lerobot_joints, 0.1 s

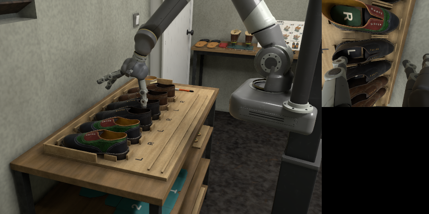R joints -2 27 12 114 -22 22 10, 634 123 165, 35 7 -94, 92 18 35, 152, tips 0 -92 176, 30 124 157, 0 90 178, -30 125 157. Torso joints 852. Base. Camera -134 1151 641, 46 -80 -39, -86 -50 2
{"j1.pos": -2.1, "j2.pos": 27.4, "j3.pos": 12.0, "j4.pos": 114.0, "j5.pos": -22.5, "j6.pos": 22.0, "j7.pos": 9.8, "grip.pos": 100, "thumb_x.pos": 0.0, "thumb_y.pos": -92.3, "thumb_z.pos": 176.0, "index_x.pos": 30.3, "index_y.pos": 124.4, "index_z.pos": 156.9, "middle_x.pos": 0.0, "middle_y.pos": 90.3, "middle_z.pos": 177.9, "ring_x.pos": -30.3, "ring_y.pos": 124.8, "ring_z.pos": 156.9, "t1.pos": 851.7, "forward.pos": 0.0, "left.pos": 0.0, "turn_left.pos": 0.0}

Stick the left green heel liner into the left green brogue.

{"j1.pos": -1.4, "j2.pos": 23.7, "j3.pos": 12.3, "j4.pos": 119.0, "j5.pos": -21.6, "j6.pos": 19.9, "j7.pos": 10.3, "grip.pos": 100, "thumb_x.pos": 0.0, "thumb_y.pos": -93.1, "thumb_z.pos": 175.5, "index_x.pos": 30.3, "index_y.pos": 124.4, "index_z.pos": 156.9, "middle_x.pos": 0.0, "middle_y.pos": 90.3, "middle_z.pos": 177.9, "ring_x.pos": -30.3, "ring_y.pos": 124.3, "ring_z.pos": 156.8, "t1.pos": 851.7, "forward.pos": -0.1, "left.pos": 0.0, "turn_left.pos": 0.0}
